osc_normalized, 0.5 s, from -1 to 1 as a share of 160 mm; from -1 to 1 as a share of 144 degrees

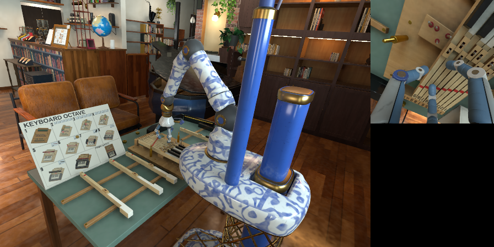R 483 -94 76, 5 -7 -100, -3 100 -7, 48, tips 0 -17 147, 34 20 147, -34 20 146. Base. Camera -282 758 650, 55 -74 -38, -78 -62 8

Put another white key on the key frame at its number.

[-0.021, 0.133, 0.220, 0.002, 0.002, 0.000, 0.32, 0.000, 0.000, 0.000, 0.000, 0.000, 0.000, 0.000, 0.000, 0.000, 0.000, 0.000, 0.000]
